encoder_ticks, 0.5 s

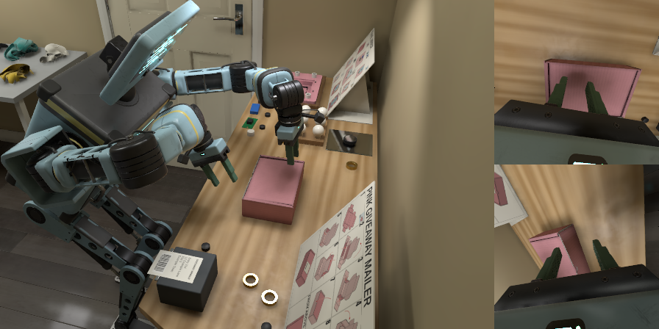R joints 151 15 -101 121 -100 84 21, 465 -18 106, 49 -4 -87, -87 7 -50, 60. L joints 133 21 -80 74 -94 98 -132, 639 119 134, 14 -1 -99, -8 -100 0, 36. Torso joints 252. Base. Camera 810 -877 844, -24 77 -59, 95 30 0
3764,2213,898,3422,910,3009,2290,60,3557,2287,1135,2887,984,3162,542,36,252,0,0,2048

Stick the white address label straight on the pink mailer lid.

3761,2214,896,3418,907,3006,2285,60,3556,2284,1133,2879,982,3160,537,36,252,-106,15,1929
